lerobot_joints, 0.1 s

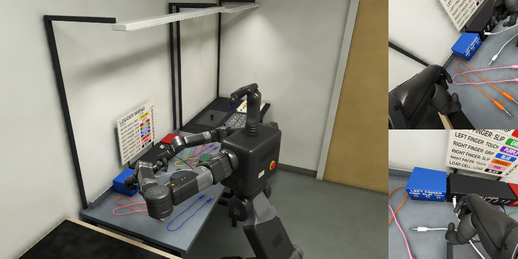R joints 69 6 -81 78 41 -69 87, 534 108 934, -8 33 -94, 99 -10 -12, 17, tips 17 25 106, 18 69 108, 6 44 74, -10 40 66, -22 40 59. L joints 64 89 -73 121 64 -51 36, 404 384 998, 0 0 -100, -100 9 0, 17, tips 17 -25 106, 17 -69 108, 6 -44 74, -10 -40 66, -22 -39 59. Torso joints 357. Base. Camera -659 1140 1947, 60 -68 -43, -75 -66 -1
{"right_j1.pos": 69.1, "right_j2.pos": 6.3, "right_j3.pos": -80.5, "right_j4.pos": 77.7, "right_j5.pos": 40.9, "right_j6.pos": -69.1, "right_j7.pos": 86.8, "right_grip.pos": 17, "right_thumb_x.pos": 17.3, "right_thumb_y.pos": 24.8, "right_thumb_z.pos": 106.2, "right_index_x.pos": 17.5, "right_index_y.pos": 69.1, "right_index_z.pos": 107.8, "right_middle_x.pos": 6.5, "right_middle_y.pos": 43.6, "right_middle_z.pos": 74.3, "right_ring_x.pos": -9.9, "right_ring_y.pos": 40.5, "right_ring_z.pos": 66.1, "right_little_x.pos": -21.8, "right_little_y.pos": 39.5, "right_little_z.pos": 59.2, "left_j1.pos": 64.4, "left_j2.pos": 88.9, "left_j3.pos": -72.5, "left_j4.pos": 121.3, "left_j5.pos": 64.1, "left_j6.pos": -51.2, "left_j7.pos": 36.3, "left_grip.pos": 17, "left_thumb_x.pos": 17.0, "left_thumb_y.pos": -24.9, "left_thumb_z.pos": 106.1, "left_index_x.pos": 16.9, "left_index_y.pos": -69.4, "left_index_z.pos": 107.7, "left_middle_x.pos": 6.3, "left_middle_y.pos": -43.6, "left_middle_z.pos": 73.9, "left_ring_x.pos": -10.1, "left_ring_y.pos": -39.9, "left_ring_z.pos": 65.8, "left_little_x.pos": -21.7, "left_little_y.pos": -39.1, "left_little_z.pos": 59.5, "t1.pos": 357.1, "forward.pos": 0.0, "left.pos": 0.0, "turn_left.pos": 0.0}

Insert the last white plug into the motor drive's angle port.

{"right_j1.pos": 65.6, "right_j2.pos": 3.6, "right_j3.pos": -85.0, "right_j4.pos": 74.9, "right_j5.pos": 36.3, "right_j6.pos": -59.3, "right_j7.pos": 81.0, "right_grip.pos": 18, "right_thumb_x.pos": 17.2, "right_thumb_y.pos": 24.3, "right_thumb_z.pos": 106.2, "right_index_x.pos": 17.5, "right_index_y.pos": 69.1, "right_index_z.pos": 107.7, "right_middle_x.pos": 6.5, "right_middle_y.pos": 43.6, "right_middle_z.pos": 73.7, "right_ring_x.pos": -9.9, "right_ring_y.pos": 40.5, "right_ring_z.pos": 66.3, "right_little_x.pos": -21.3, "right_little_y.pos": 39.5, "right_little_z.pos": 58.5, "left_j1.pos": 64.4, "left_j2.pos": 89.0, "left_j3.pos": -72.5, "left_j4.pos": 121.3, "left_j5.pos": 64.1, "left_j6.pos": -51.1, "left_j7.pos": 36.3, "left_grip.pos": 17, "left_thumb_x.pos": 16.8, "left_thumb_y.pos": -25.0, "left_thumb_z.pos": 105.8, "left_index_x.pos": 16.6, "left_index_y.pos": -69.4, "left_index_z.pos": 107.6, "left_middle_x.pos": 6.3, "left_middle_y.pos": -43.9, "left_middle_z.pos": 74.6, "left_ring_x.pos": -10.2, "left_ring_y.pos": -40.1, "left_ring_z.pos": 65.6, "left_little_x.pos": -21.4, "left_little_y.pos": -38.7, "left_little_z.pos": 59.3, "t1.pos": 357.4, "forward.pos": 0.0, "left.pos": 0.0, "turn_left.pos": 0.0}
